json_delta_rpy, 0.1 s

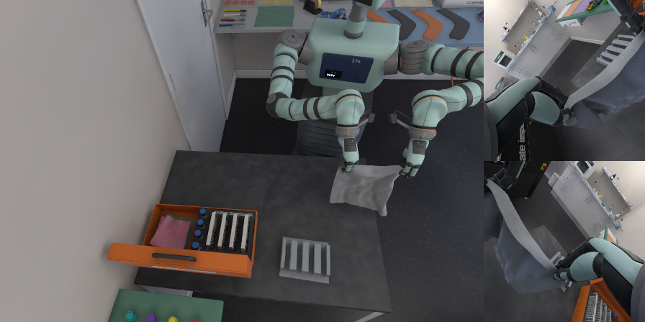R 563 64 265, 0 0 -100, 95 30 0, 0, tips 13 34 106, 19 42 105, 5 40 107. L 529 229 266, 0 0 -100, -99 -12 0, 0, tips 13 -36 103, 18 -47 105, 3 -46 105. Base. Camera 1122 -37 1010, -54 -25 -80, -31 95 -8

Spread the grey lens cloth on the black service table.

{}
